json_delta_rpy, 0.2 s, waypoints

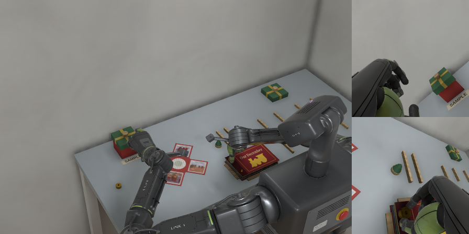R 483 -65 842, -1 0 -100, 79 -61 0, 9, tips 15 29 124, 15 62 126, 6 45 70, -10 41 63, -22 40 56. L 570 294 992, 58 7 -81, -81 12 -57, 24, tips 16 -20 107, 16 -74 108, 6 -43 74, -10 -40 66, -22 -40 59. Base. Camera -649 836 2250, 67 -38 -64, -50 -87 0

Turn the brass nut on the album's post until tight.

{"right": {"position": {"x": 0.8, "y": 0.7, "z": -0.1}, "grip": 0.15, "thumb": {"thumb_x": -1.4, "thumb_y": -3.5, "thumb_z": 0.0}, "index": {"index_x": 2.0, "index_y": 4.0, "index_z": -0.1}, "middle": {"middle_x": -0.1, "middle_y": -0.1, "middle_z": 0.0}, "ring": {"ring_x": -0.1, "ring_y": 0.0, "ring_z": -0.3}, "little": {"little_x": 0.5, "little_y": 0.1, "little_z": -0.5}}, "left": {"position": {"x": 0.3, "y": 0.1, "z": -0.2}, "thumb": {"thumb_x": -0.3, "thumb_y": 0.6, "thumb_z": 0.1}, "index": {"index_x": -0.5, "index_y": 0.0, "index_z": 0.0}, "middle": {"middle_x": 0.0, "middle_y": 0.1, "middle_z": -0.6}, "little": {"little_x": 0.2, "little_y": 0.0, "little_z": -0.6}}, "base": {"forward": 0.2, "left": 0.0, "turn_left": 0.0}}
